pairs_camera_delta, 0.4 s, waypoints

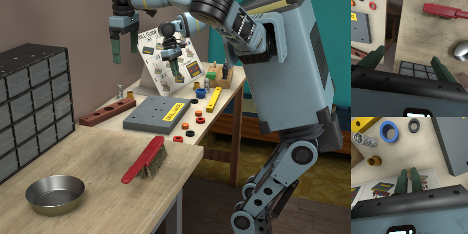R 2 -208 2162, 22 94 27, -51 34 -79, 11. L -152 -193 1398, 0 92 40, -35 37 -86, 110. Base. Camera 786, 0 -92 -40

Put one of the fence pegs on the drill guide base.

R: position x=-92 y=+55 z=-102 rotation rx=-0.4 ry=+3.8 rz=+1.7 grip=-2 | L: position x=+0 y=+0 z=+0
